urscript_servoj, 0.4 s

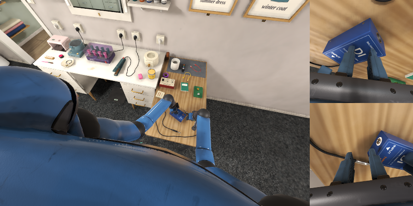R joints -10 6 81 8 -75 -6, 505 -114 788, 20 16 -97, -26 96 11, 32. L joints -17 15 67 17 -66 -50, 534 14 781, 18 -34 -92, 88 47 0, 29. Torso joints 748. Base. Camera 84 25 1656, 45 18 -87, 38 -93 0
servoj([-0.1696, 0.1074, 1.4123, 0.1316, -1.3027, -0.1014]) # right
rq_move(167) # right
servoj([-0.2935, 0.2565, 1.1612, 0.3043, -1.1542, -0.8767]) # left
rq_move(177) # left
set_torso([0.748])
set_base([0.000, 0.000, 0.0000])

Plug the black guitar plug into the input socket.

servoj([-0.2903, 0.0386, 1.5126, 0.0201, -1.3651, 0.6292]) # right
servoj([-0.2940, 0.2770, 1.0781, 0.3094, -1.1042, -0.8953]) # left
rq_move(176) # left
set_torso([0.747])
set_base([0.000, 0.000, -0.0004])
